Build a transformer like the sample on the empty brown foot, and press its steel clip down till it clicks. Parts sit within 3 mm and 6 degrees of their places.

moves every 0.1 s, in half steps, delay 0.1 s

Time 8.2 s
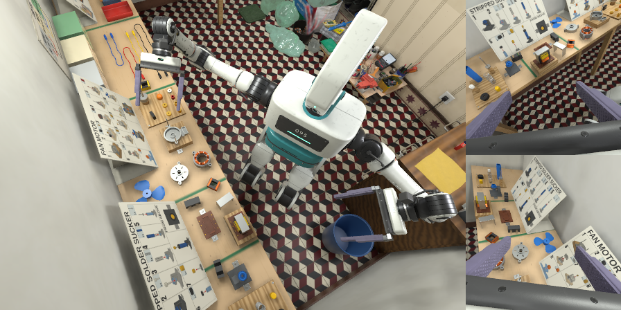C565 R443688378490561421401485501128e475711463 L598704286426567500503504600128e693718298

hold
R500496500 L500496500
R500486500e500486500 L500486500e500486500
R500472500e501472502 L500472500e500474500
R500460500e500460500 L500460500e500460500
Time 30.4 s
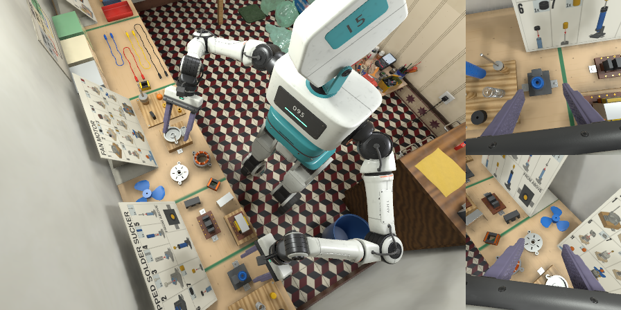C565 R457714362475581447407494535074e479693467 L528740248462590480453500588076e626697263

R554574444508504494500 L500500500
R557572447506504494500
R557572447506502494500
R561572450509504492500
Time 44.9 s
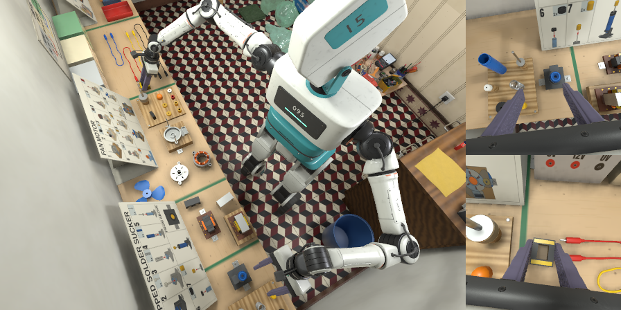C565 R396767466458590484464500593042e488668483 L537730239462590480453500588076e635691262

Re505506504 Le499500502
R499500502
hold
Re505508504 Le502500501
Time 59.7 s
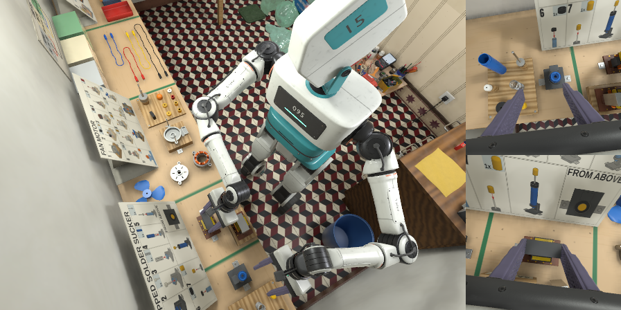C565 R488750289461590481455499589064e486681371 L537730239462590480453500588076e634692262

R499508502
R500506500
R500502500
hold
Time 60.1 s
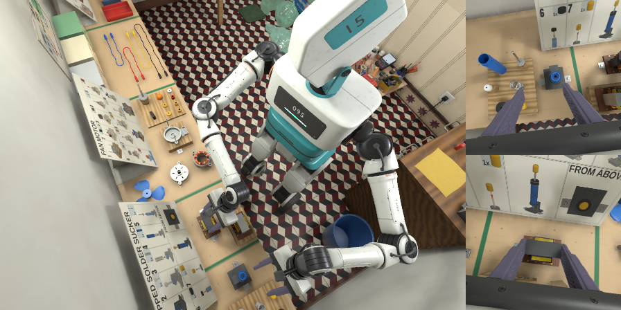C565 R488752289461590480455500589064e486682372 L537730239462590480453500588076e634692262

hold
R500508500
R502518501500498500500
R502520501
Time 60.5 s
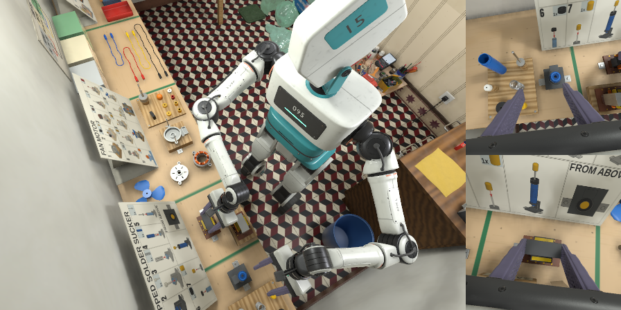C565 R488754289461590480454500589064e486683372 L537730239462590480453500588076e634692262

R500514500
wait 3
R500500500500500500511
hold
hold
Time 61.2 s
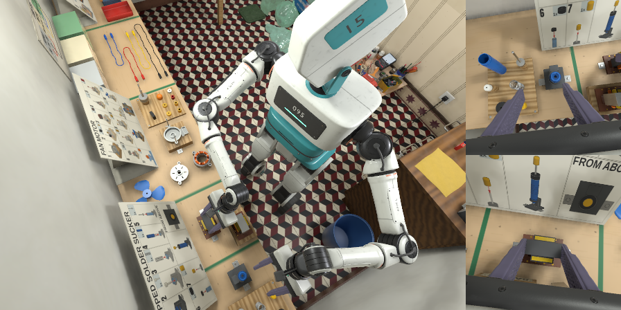C565 R488756289461590480454500589064e487685372 L537730239462590480453500588076e634692262

hold
hold
hold
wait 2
R502476501 L496504520500510500506
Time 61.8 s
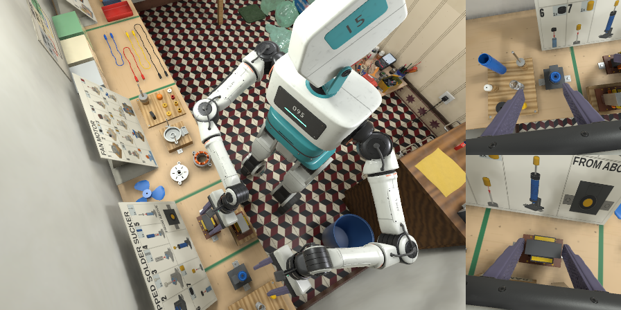C565 R488756289461590480454500589075e487685372 L537730239462590480453500588076e634692262

R501448504 L489508541500520500514
R494432525 L486510556500528500500
R488428549 L482512568500532500517
R483436570 L480512573500536500500
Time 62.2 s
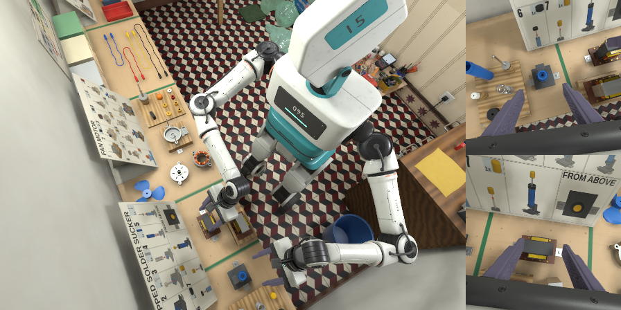C565 R487745293461590480454500589075e484680374 L535732248459590486468500595084e635693263

R479450588 L478514575500536500500
R478472600 L476514572500536500500
R476492606 L476514572501536498500
R477502608 L474512572501536498500
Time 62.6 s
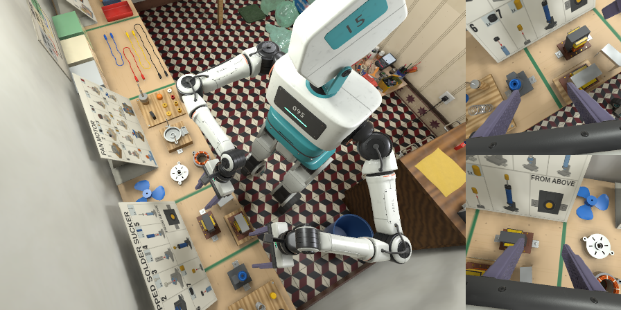C565 R483736313461590479453500588075e472675389 L530735265457590498496501600093e632695263

R477502608 L472508571500536500500
R477502608e474496599 L472506571502536501500
R477504608e481494603 L471504570503536499500
R478512606e487498609 L467504567500534500500
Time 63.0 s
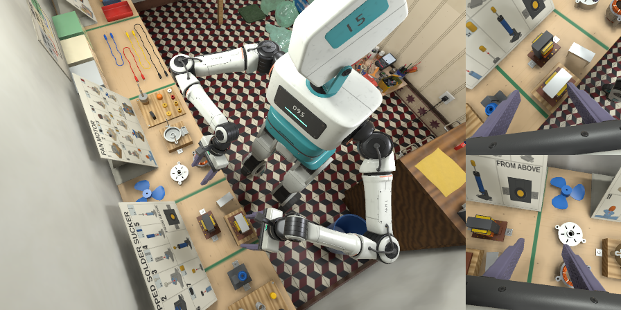C565 R478735336461590479453501588075e464674411 L524737281458590510524500597093e624698264

R478520600e496506608 L465502567500534500500
R482522580e503504587 L465500567500536500500
R488520557 L464500564500536500500
R495510528 L465508562500536500500
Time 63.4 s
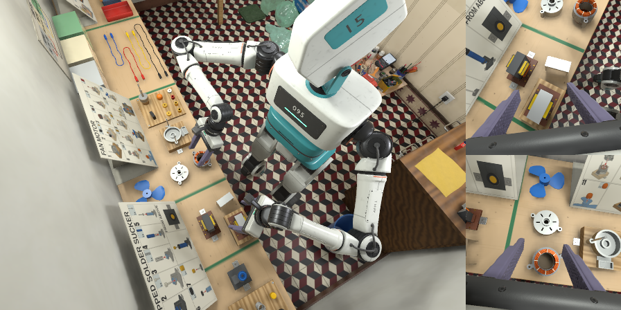C565 R474739356461590479454500589075e463675434 L516737296463590521549500587093e612700265

R499504508 L464518558500536500500
L465528554500534500500
L467532550500532500500
L474528540500526500500
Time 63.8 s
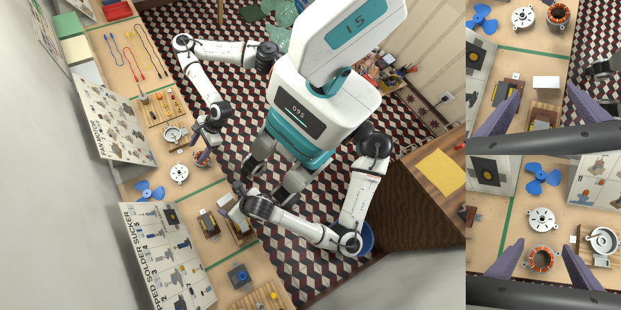C565 R473740358461590480454500589075e464675438 L508742309470591530571500570093e599702268

L482520528500518500500
L491508514499510502500
hold
L500500500
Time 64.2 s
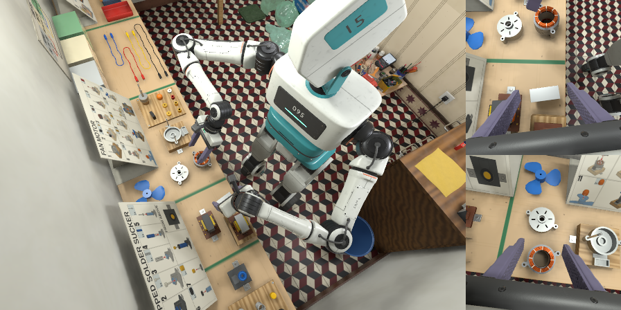C565 R473740358461590480454500589075e464675438 L505746314474591533579500561093e593704272

hold
L500504500
L499522502
L499540502
L499546502
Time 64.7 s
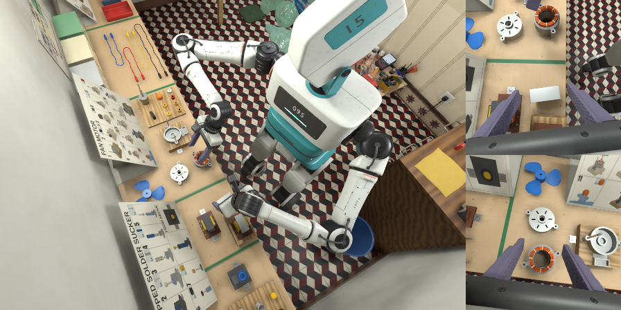C565 R473740358461590480454500589075e464675438 L505748314474591533579500561093e593704272

L498544499
L500540500
L500534500
L500518500
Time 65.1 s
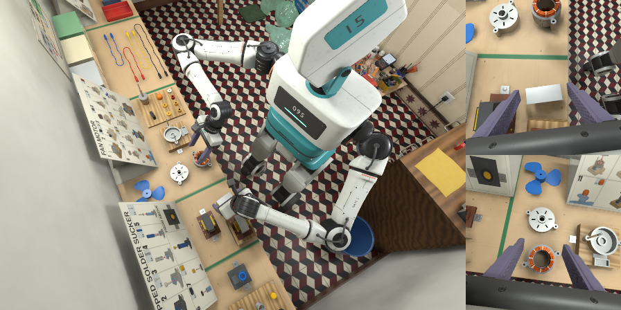C565 R473740358461590480454500589075e464675438 L505758314474591533579500561093e594708273

L500506500
hold
L500500500500502500465
hold
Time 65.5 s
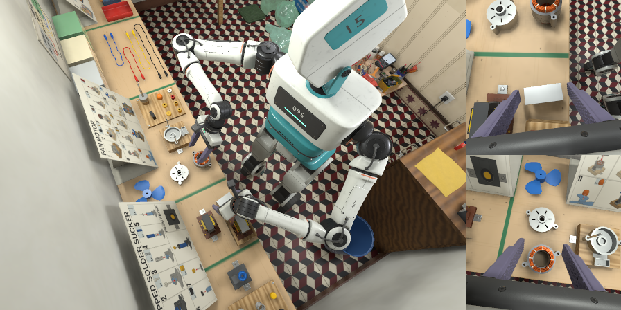C565 R473740358461590480454500589075e464675438 L505760314474591533579500561093e595709274

hold
hold
hold
hold
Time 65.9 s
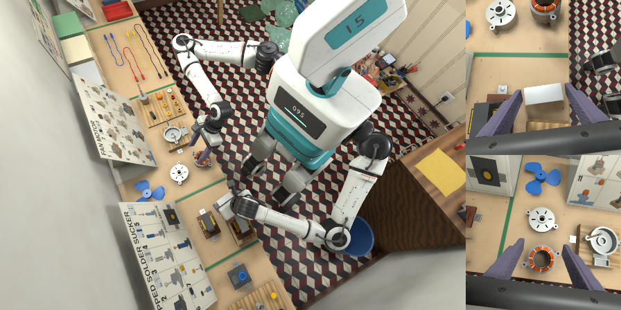C565 R473740358461590480454500589075e464675438 L505760314474591533579500561074e595709274

hold
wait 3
L500476500500498500500
L501452498500494500500
L497450495500484500500
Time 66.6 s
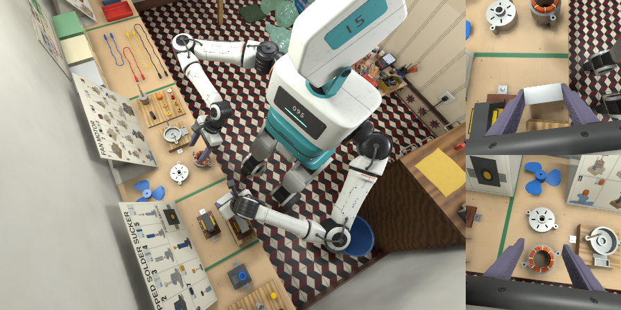C565 R473740358461590480454500589075e464675438 L505758314474591533579500561068e595709273

L492460491501472498500
L490466491501466498500
L492466491500466500500
L493464489499466502500
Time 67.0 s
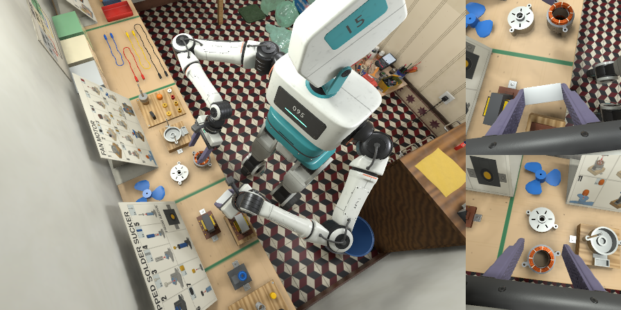C565 R473740358461590480454500589075e464675438 L504748313469591528566500575068e594705272

L493464489500464500500
L493466489500464500500
L491470489500466500500
L487478483500466500500
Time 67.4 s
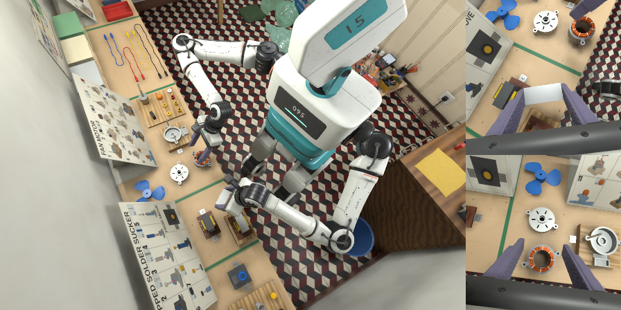C565 R473740358461590480454500589075e464675438 L502741311462591518543500590068e594703271

L485486476500466500500
L482494473500464500500
L478498470500464500500
L477500467500466500500
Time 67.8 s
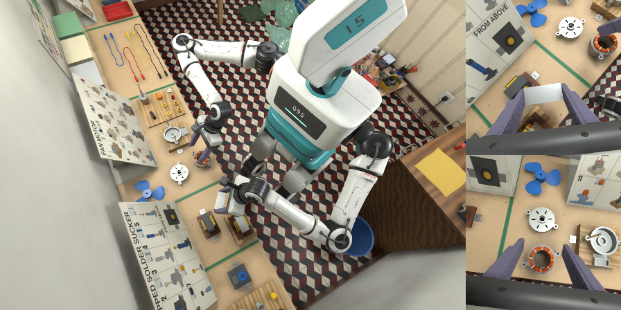C565 R473740358461590480454500589075e464675438 L499737306459591507518500598068e591702271

L479498468500466500500
L479498468499464502500
L479500468497464501500
L481498468498466499500
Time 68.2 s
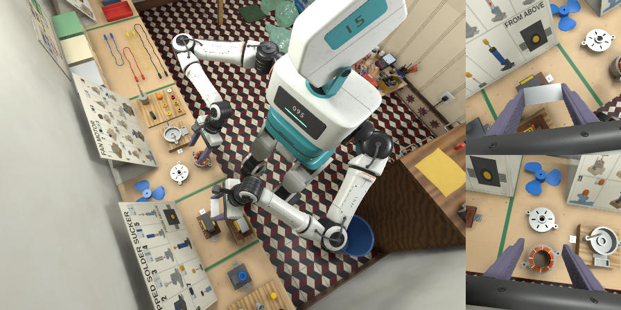C565 R473740358461590480454500589075e464675438 L494737298458591496490500600068e587701273

L481494468500466500500
L482490471500466500500
L485490474500468500500
L489508484499478502500
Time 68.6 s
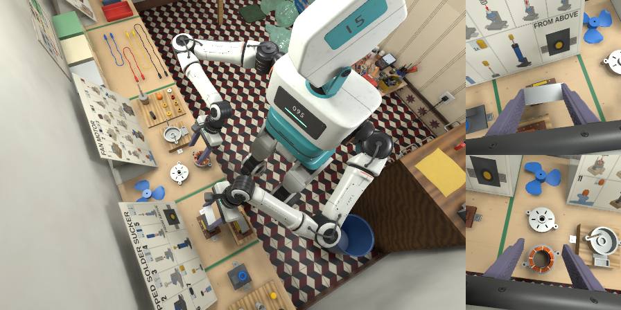C565 R473740358461590480454500589075e464675438 L489736292461591485464500593068e582700276

L494528492499488502500
L499524497
hold
L500500500
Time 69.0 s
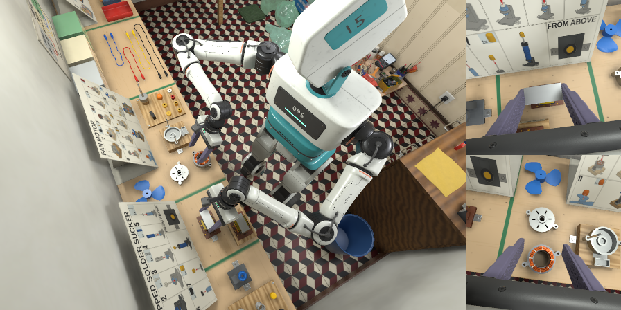C565 R473740358461590480454500589075e464675438 L488739289462591481454500589068e580701277

hold
hold
L499504502
L501508503
L499510502
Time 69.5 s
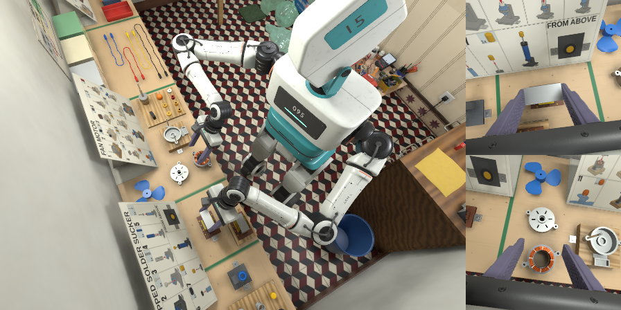C565 R473740358461590480454500589075e464675438 L488740289462591481454500589068e580701277

L500510500
L500510500
L500510500
L502508501501500498500
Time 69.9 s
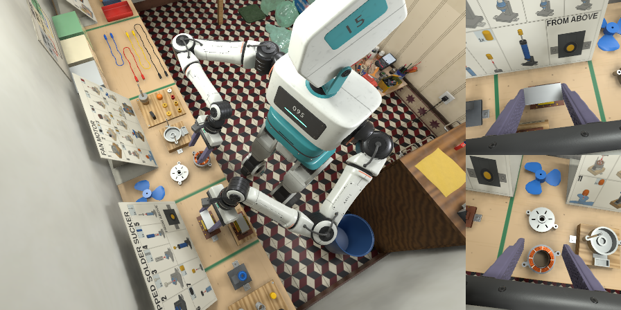C565 R473740358461590480454500589075e464675438 L488742289462591481454500589068e581702277

hold
hold
L498512499
L498524499
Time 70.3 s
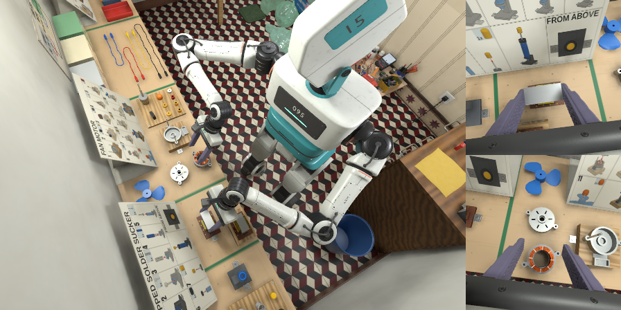C565 R473740358461590480454500589075e464675438 L488743289463591481454500589068e581702277

L500530500499502502500
L500528500
L500530500
L500532500
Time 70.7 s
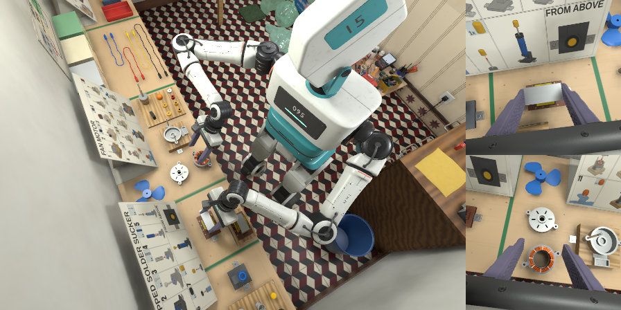C565 R473740358461590480454500589075e464675438 L488750289462591481455500589068e582705278

L500528500e505518510
L502522501
L500512500
hold
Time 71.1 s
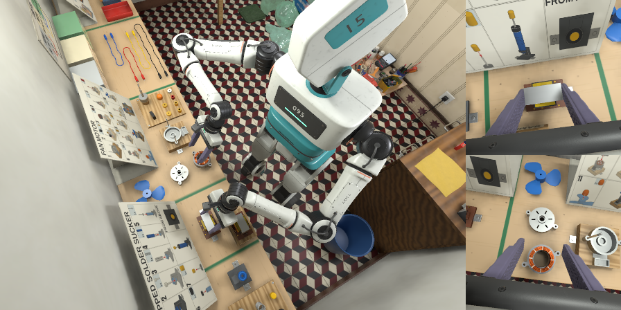C565 R473740358461590480454500589075e464675438 L488755289462591481455500589068e584708280

hold
hold
L499506502
L499514502
L502520501
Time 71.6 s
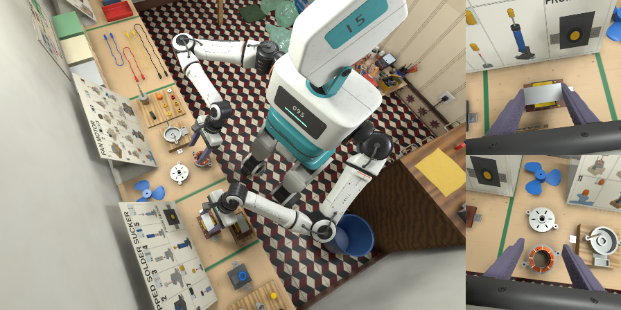C565 R473740358461590480454500589075e464675438 L488756289462590481455500589068e584709280

L502526501
L502530501
L502532501
hold
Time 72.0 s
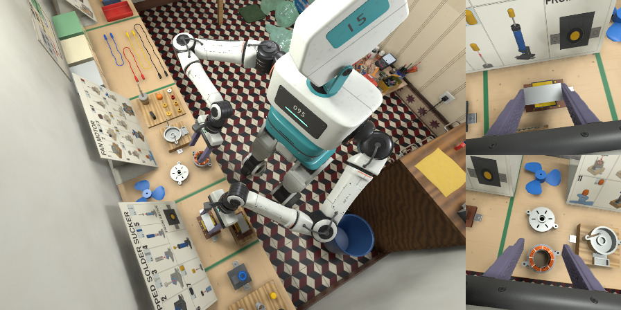C565 R474740358461590480454500589075e464675438 L488756289461590480455500589068e584709280

hold
L500520500
L500510500
R498500499 L499500502
L499492502
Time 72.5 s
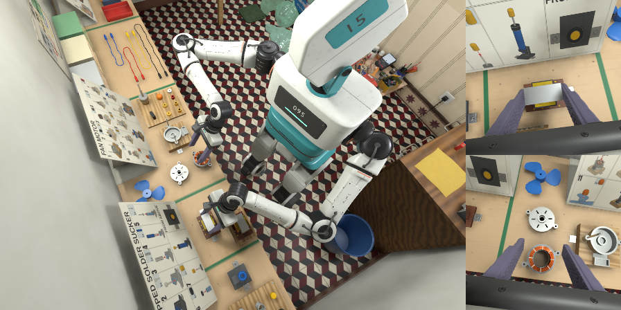C565 R473741358461590480454500589075e464675438 L488756289462590480455500589068e584709280

L499490502
hold
hold
L499494502
L499498502501500498512
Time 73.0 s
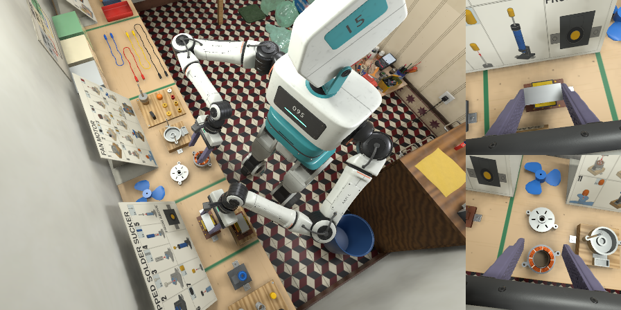C565 R473740358461590480454500589075e464675438 L488756289462590480455500589068e584709280

hold
hold
L502500501
hold
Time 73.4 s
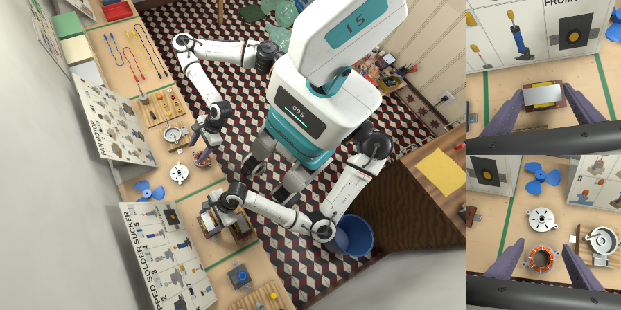C565 R473740358461590480454500589075e464675438 L487755289462590480455500589080e584708280

hold
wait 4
L502502501
hold
hold
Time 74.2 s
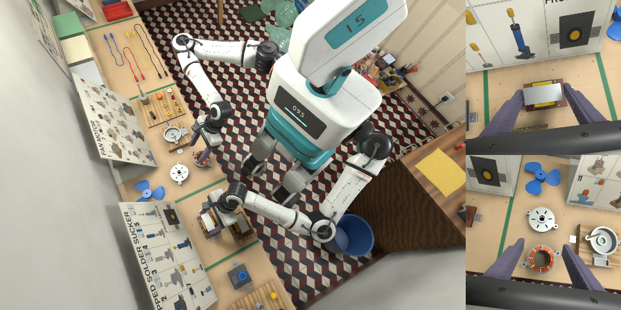C565 R473740358461590480454500589075e464675438 L488756289463591481455500589080e584709280

hold
L500480500
L500458500500500500503
L506442502499500502500
L515432507499500504512
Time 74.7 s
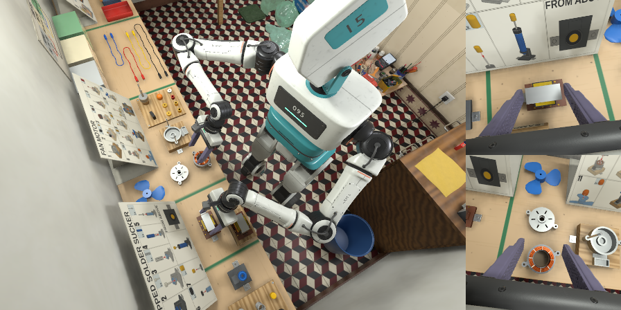C565 R473740358461590480454500589075e464675438 L488753289463591481454500589080e583707279

L529430516498500508500
L541430522494500511517
L547432524494500511500
L545436523495498509504e519470475
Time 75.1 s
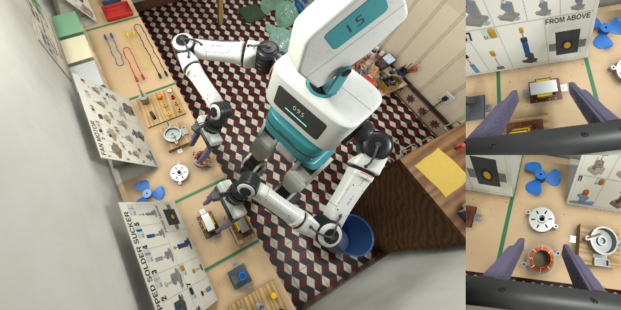C565 R473740358461590480454500589075e464675438 L493738292458588479455500589100e586703275

L536450518496498507500e514466475
L523468512496500505500
L511484506
hold
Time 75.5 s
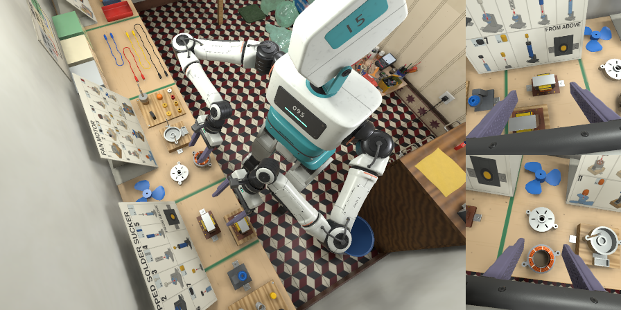C565 R473740358461590480454500589075e464675438 L502725297451584475454500589105e589698271

hold
hold
hold
hold
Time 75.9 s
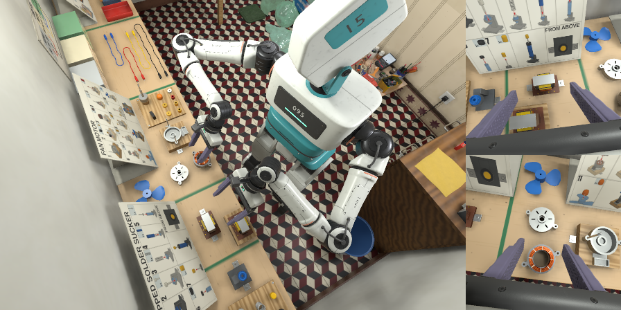C565 R473740358461590480454500589075e464675438 L503724297451584475454500589105e589698271

hold
hold
hold
hold
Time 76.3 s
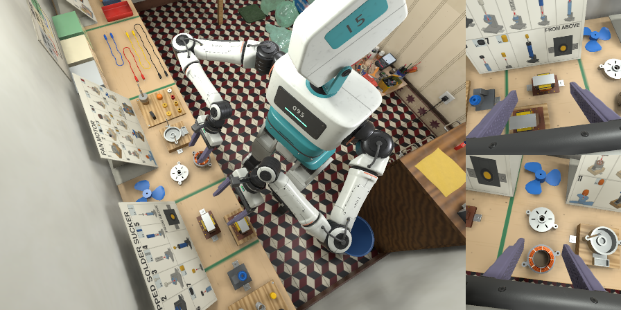C565 R473740358461590480454500589075e464675438 L503724297452584475454500589105e589698271

hold
hold
hold
hold
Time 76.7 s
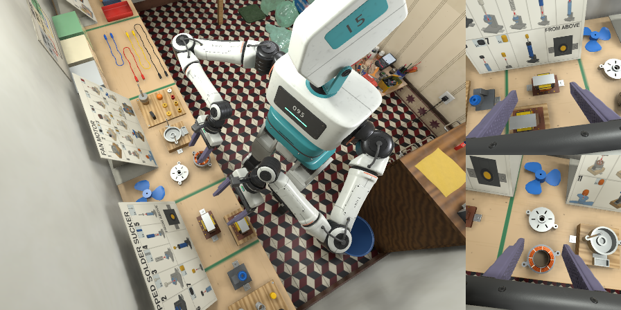C565 R473740358461590480454500589075e464675438 L503724297452584475454500589105e589698271

done
